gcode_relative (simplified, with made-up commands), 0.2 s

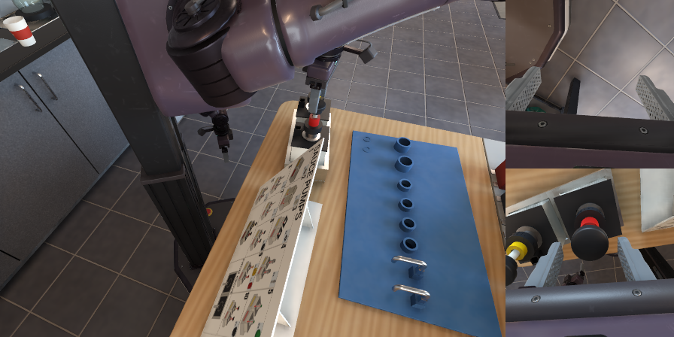R 311 -10 1043, 0 0 -100, -60 -80 0, 62. L 60 330 544, 0 0 -100, 0 100 0, 110. Base. Camera 58 -538 1478, 9 62 -78, 98 -19 -3

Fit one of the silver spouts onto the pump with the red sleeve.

T1 G91 G1 X2.9 Y-8.1 Z15.0
